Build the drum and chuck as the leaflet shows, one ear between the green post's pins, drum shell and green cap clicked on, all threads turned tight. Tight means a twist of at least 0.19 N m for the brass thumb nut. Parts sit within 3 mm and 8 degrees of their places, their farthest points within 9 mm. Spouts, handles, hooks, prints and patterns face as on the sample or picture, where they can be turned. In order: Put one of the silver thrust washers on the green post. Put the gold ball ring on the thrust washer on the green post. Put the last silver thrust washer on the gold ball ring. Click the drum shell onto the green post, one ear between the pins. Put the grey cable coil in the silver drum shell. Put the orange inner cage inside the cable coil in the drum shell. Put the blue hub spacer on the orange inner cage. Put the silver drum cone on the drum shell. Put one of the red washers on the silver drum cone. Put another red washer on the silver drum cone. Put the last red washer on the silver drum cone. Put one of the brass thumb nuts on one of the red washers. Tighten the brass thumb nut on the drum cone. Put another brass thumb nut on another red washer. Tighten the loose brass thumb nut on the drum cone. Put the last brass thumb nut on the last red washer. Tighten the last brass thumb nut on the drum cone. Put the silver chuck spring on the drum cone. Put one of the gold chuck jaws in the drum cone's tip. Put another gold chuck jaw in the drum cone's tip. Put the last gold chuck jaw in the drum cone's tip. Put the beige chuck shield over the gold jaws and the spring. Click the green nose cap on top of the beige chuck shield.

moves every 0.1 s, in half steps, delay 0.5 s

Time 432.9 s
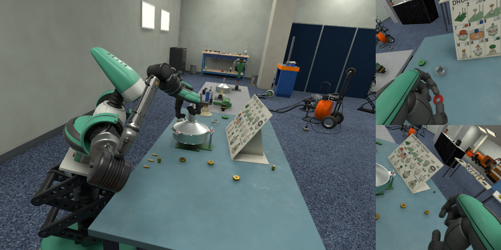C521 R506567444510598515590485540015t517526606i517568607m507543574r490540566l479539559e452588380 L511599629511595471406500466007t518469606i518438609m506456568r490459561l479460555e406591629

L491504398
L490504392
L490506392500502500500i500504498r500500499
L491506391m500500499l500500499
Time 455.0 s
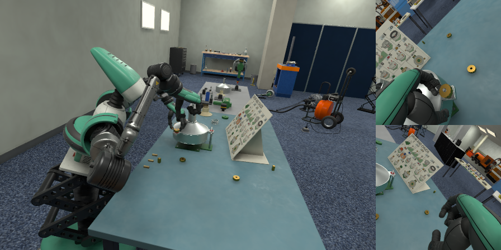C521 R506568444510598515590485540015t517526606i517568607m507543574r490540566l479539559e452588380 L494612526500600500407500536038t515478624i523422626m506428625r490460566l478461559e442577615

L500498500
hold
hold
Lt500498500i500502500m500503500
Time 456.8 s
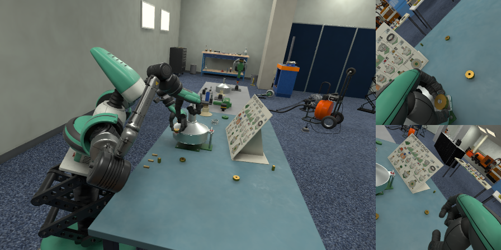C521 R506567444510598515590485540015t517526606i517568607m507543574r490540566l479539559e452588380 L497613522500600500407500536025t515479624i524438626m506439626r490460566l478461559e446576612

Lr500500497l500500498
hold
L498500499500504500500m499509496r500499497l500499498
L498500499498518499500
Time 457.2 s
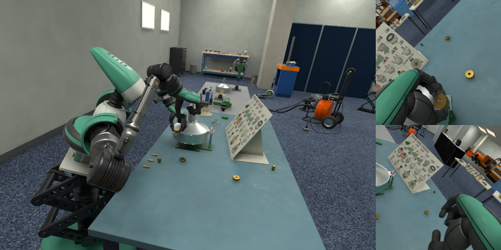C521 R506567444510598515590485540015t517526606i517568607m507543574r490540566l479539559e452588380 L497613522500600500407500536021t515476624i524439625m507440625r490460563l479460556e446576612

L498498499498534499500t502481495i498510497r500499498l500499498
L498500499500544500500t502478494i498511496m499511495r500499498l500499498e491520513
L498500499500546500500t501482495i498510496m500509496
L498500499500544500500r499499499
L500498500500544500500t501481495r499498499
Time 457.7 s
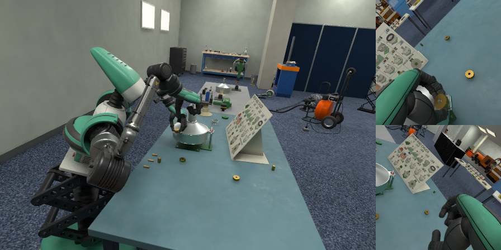C521 R506567444510598515590485540015t517526606i517568607m507543574r490540566l479539559e452588380 L497613522500600500407500537021t515476624i524439625m507440625r490460559l479460554e446576612

L500498500500546500500t501482495i498510497
L498500499500546500500m499508496e504514501
L499498502500544500500
L499498502500544500500
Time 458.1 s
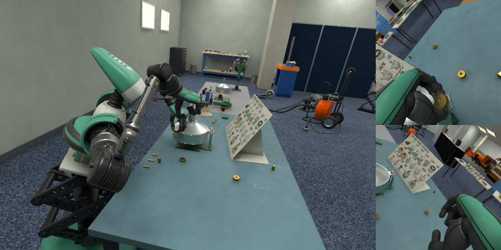C521 R506568444510598515590485540015t517526606i517568607m507543574r490540566l479539559e452588380 L497613522500600500422500562021t516475624i524439625m506440625r490458556l478459551e444581615

L499500502500544500500t499482495i498512496m500509496
L499498502500542500500t499483495i499511496m500508496
L499498502500526500500t499482495i499512496m500509496
L501498503500510500500t499479494i498513496m500510496
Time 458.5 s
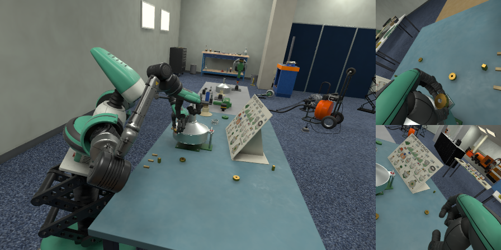C521 R506567444510598515590485540015t517526606i517568607m507543574r490540566l479539559e452588380 L497613521500600500447500585021t516475624i524438625m506440625r490457556l478458551e445585615

Lt499476493i498514495m500511495
Lt499475492i497515494m499512494
L499500502500502500500
L499498502500516500500
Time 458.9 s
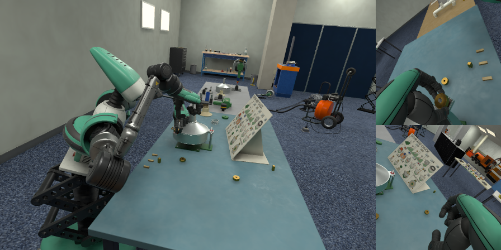C521 R506568444510598515590485540015t517526606i517568607m507543574r490540566l479539559e452588380 L497613521500600500476500597021t517475624i523438625m506440625r490457556l478458551e449589613

L501498503500532500500
L502498501500540500500
L501498503500542500500e523504480
L501498503500542500500t497476492i498516494m500511495
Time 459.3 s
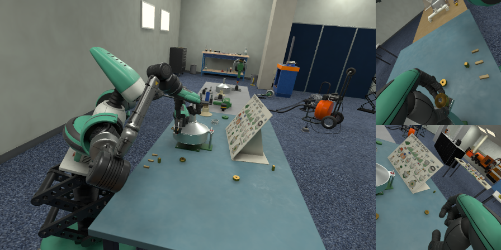C521 R506567444510598515590485540015t517526606i517568607m507543574r490540566l479539559e452588380 L497613521500600499481501598020t517474624i524438625m506440625r490457556l478458551e449589613

L501498503501542498500
L501498503501542498500
L501498503500538500500
L501498503502524501500t495477492i498518494
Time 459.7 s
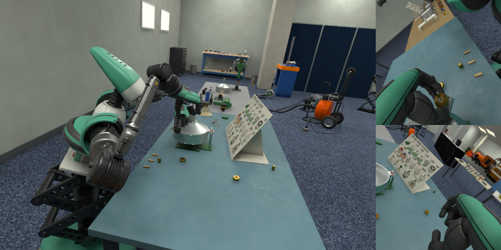C521 R506567444510598515590485540015t517526606i517568607m507543574r490540566l479539559e452588380 L497613521500600499500501600020t517474624i523437625m505441625r490457556l478458551e453591610

hold
L501498503501502498500
hold
L501498506500504500500
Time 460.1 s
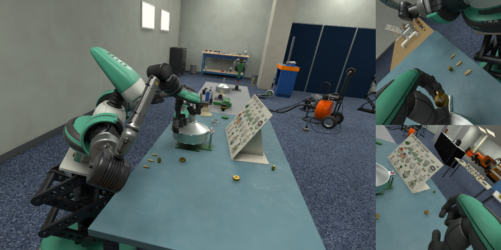C521 R506567444510598515590485540015t517526606i517568607m507543574r490540566l479539559e452588380 L496613521500600499531501595019t518473624i523436625m505441625r490457556l478458551e458593605

L502498504502514501500t494478492
L501498503503526499500e514494483
L501498503501532498500
L502498504501530498500
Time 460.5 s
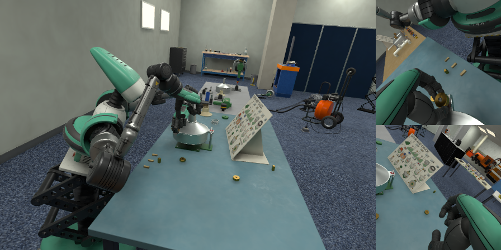C521 R506567444510598515590485540015t517526606i517568607m507543574r490540566l479539559e452588380 L496613521500600499540501591019t517473624i523436626m505441625r490457556l478458551e460593603

L501498506501520498500
hold
hold
L499500502500500500500
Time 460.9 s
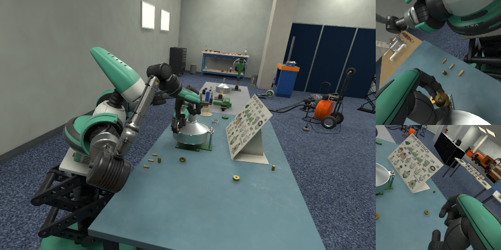C521 R506567444510598515590485540015t517526606i517568607m507543574r490540566l479539559e452588380 L496613521499600499549501587019t516473623i523436626m505441625r490457556l478458551e461593601

hold
Lt495478493i499519493m501509496
hold
L500500500500500500500
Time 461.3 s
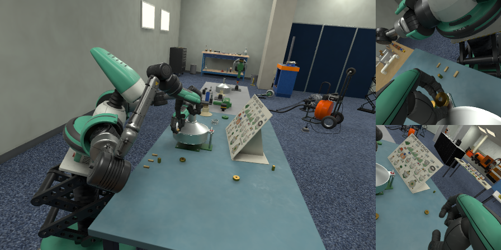C521 R506567444510598515590485540015t517526606i517568607m507543574r490540566l479539559e452588380 L496613521500600499561501579019t516472623i523435626m505441625r490457556l478458551e463593598

L499500502
hold
hold
Lt496478492i497516494m499508496
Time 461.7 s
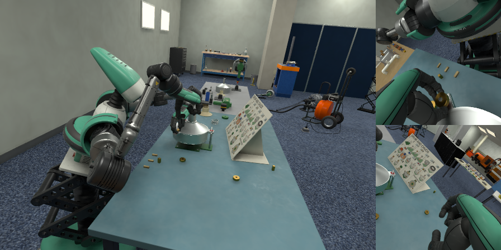C521 R506567444510598515590485540015t517526606i517568607m507543574r490540566l479539559e452588380 L496613521500600498561502579019t516473623i523436626m505442625r490457556l478458551e463593598

L501498506503492499500t498489497i498508497m500504498
L502498508504482501500t500501500i500499500m501500500
L500498507503486499500m500499500
Lt500503500i500499500m500500499
Lt500503500i500499500m500500499
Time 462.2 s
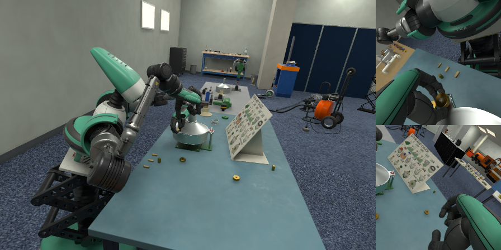C521 R506568444510598515590485540015t517526606i517568607m507543574r490540566l479539559e452588380 L496613520500600498560502580019t515474624i525437626m507442625r490457556l478458551e463594598

Lt500504500i500498499m500499499
Lt500506500i500493499m500489499r500501502l500501501
Lt500503500i499493499m500488499r500502506l501502505
Lt500500501i499496500m499489500r500502504l500501504
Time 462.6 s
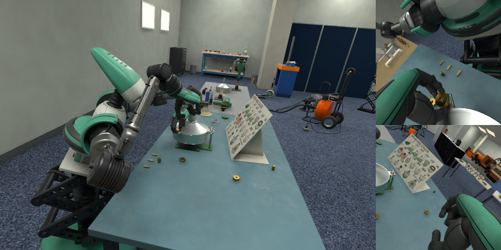C521 R506568444510598515590485540015t517526606i517568607m507543574r490540566l479539559e452588380 L497613521499600499554501584022t515474624i525434626m507439626r490457556l478458551e462593600

Li499500500m500498500r500502506l500501503
Lr500501505l501502503
Lm500503500r500501505
Lr500500502l501501503
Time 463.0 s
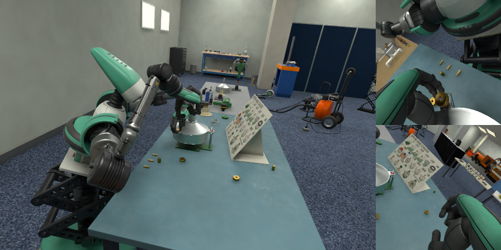C521 R506568444510598515590485540015t517526606i517568607m507543574r490540566l479539559e452588380 L497613521500600499554501584031t515478624i525431625m507435625r490457556l478459551e462593600

Lt501500500r500500501
R498500499 L500498500
R499508490 L500488500l500499501
R499518480500502500500 L500474500
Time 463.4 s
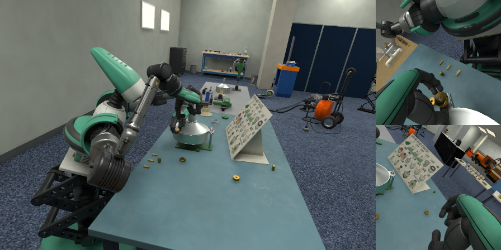C521 R506567444510598515590485540015t517526606i517568607m507543574r490540566l479539559e452588380 L497613522500600500553501584037t515479624i524427625m507426625r490460563l478461556e462593600

R501532462500508500500 L498464499
R500546447500512500500 L498458499t500503500i500498500m500498500
R500558435500514500500 L498458499500498500500
R500562428500516500500 L501462496500494500500e498474496
R500562428498518499500 L508464481500484500500
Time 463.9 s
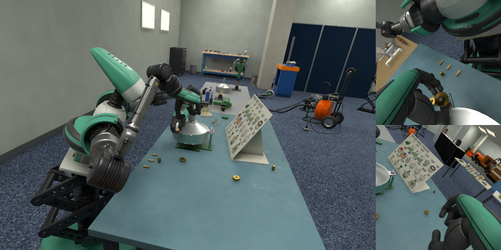C521 R506568443510598515590485540015t517526606i517568607m507543574r490540566l479539559e451589380 L497612522500600499553501585036t515478625i524427625m506428625r490460566l479462559e462593600

R500558432498516499500e432538498 L517464463500472500500
R500552442499512502500e451534501 L524480446500466500500
R502542453499508502500e462524503 L531498439500464500500
R502528468 L531516436500464500500
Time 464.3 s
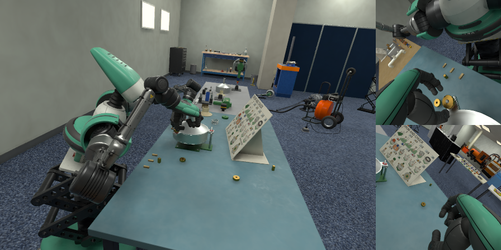C521 R506578433511598515593485533015t517526606i517568607m507543574r490540566l479539559e440596376 L497604521500600499553501585039t515480625i524426625m506427625r490460566l478461559e463589598

R499516480 L527532441501464498500
R499506490 L522546452501462498500
L516558462498462499500e497508508
L510568475498462499500e493510517
